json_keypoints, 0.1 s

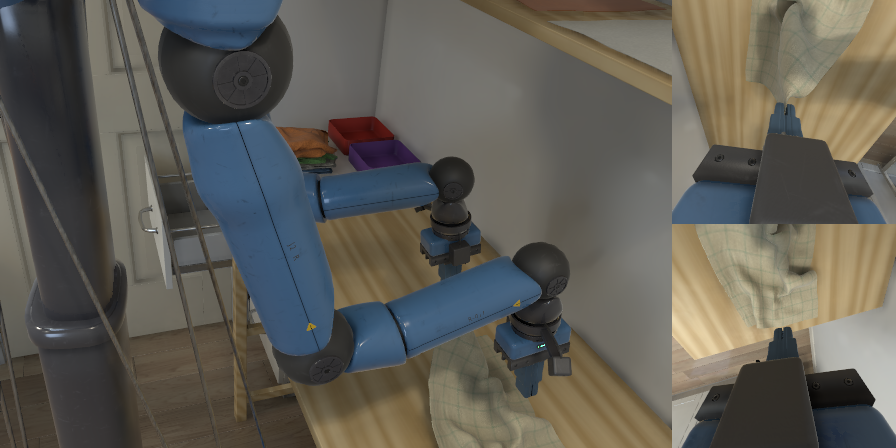R 526 -137 961, 17 2 -99, 98 13 17, 0. L 493 119 960, 17 1 -99, -98 -12 -17, 3. Base. Camera 54 -772 1665, 20 83 -52, 98 -19 7
{"right": {"points": [506.2, -139.8, 1079.0, 516.2, -138.6, 959.0, 536.1, -136.1, 962.4]}, "left": {"points": [473.4, 117.0, 1078.7, 481.9, 117.2, 958.4, 504.5, 119.9, 962.3]}, "base": [0.0, 0.0, 0.000]}

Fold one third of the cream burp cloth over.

{"right": {"points": [505.4, -139.9, 1079.3, 514.0, -138.9, 959.0, 538.6, -135.7, 963.4]}, "left": {"points": [472.5, 117.8, 1079.2, 480.6, 118.0, 958.8, 506.0, 121.1, 963.3]}, "base": [-0.1, 0.0, 0.000]}
